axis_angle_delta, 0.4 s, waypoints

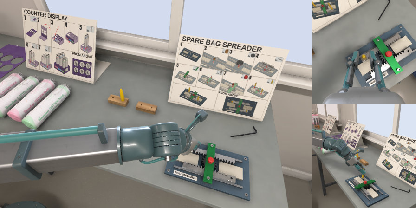R 504 -761 86, 55 -32 -78, -51 -86 0, 28. Base. Camera 178 -721 617, 64 18 -75, 29 -96 2

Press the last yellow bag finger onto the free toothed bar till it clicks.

position: 2.4 5.4 6.9; rotation: 0.05 0.02 1.00 1.3
